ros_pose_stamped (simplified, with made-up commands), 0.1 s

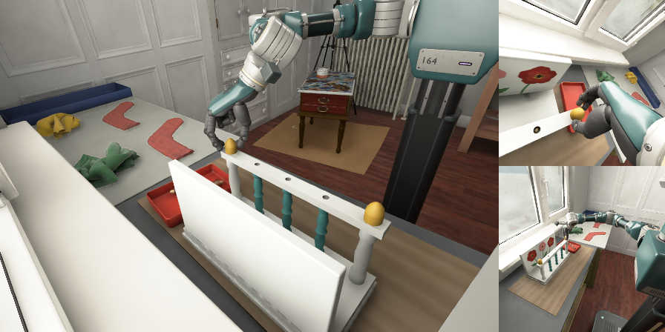R 613 -262 208, 0 0 -100, 69 -73 1, 29, tips 16 24 124, 24 69 126, 6 67 125, -10 41 57, -22 41 52. Base. Camera 952 134 484, -59 -59 -55, -68 73 -5
pose: {position: {x: 0.6130, y: -0.2616, z: 0.2076}, orientation: {x: 0.930, y: 0.369, z: 0.001, w: 0.003}}
gripper: {position: 0.0287}
thumb: {thumb_x: 0.0156, thumb_y: 0.0244, thumb_z: 0.1241}
index: {index_x: 0.0239, index_y: 0.0690, index_z: 0.1257}
middle: {middle_x: 0.0057, middle_y: 0.0671, middle_z: 0.1250}
ring: {ring_x: -0.0102, ring_y: 0.0410, ring_z: 0.0566}
little: {little_x: -0.0223, little_y: 0.0409, little_z: 0.0518}
base: {forward: 0.0000, left: 0.0000, turn_left: 0.000}

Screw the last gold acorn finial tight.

pose: {position: {x: 0.6136, y: -0.2618, z: 0.2077}, orientation: {x: 0.844, y: 0.537, z: -0.001, w: 0.000}}
gripper: {position: 0.0297}
thumb: {thumb_x: 0.0163, thumb_y: 0.0238, thumb_z: 0.1240}
index: {index_x: 0.0239, index_y: 0.0692, index_z: 0.1256}
middle: {middle_x: 0.0057, middle_y: 0.0678, middle_z: 0.1250}
ring: {ring_x: -0.0103, ring_y: 0.0410, ring_z: 0.0575}
little: {little_x: -0.0219, little_y: 0.0407, little_z: 0.0517}
base: {forward: -0.0001, left: 0.0001, turn_left: 0.000}
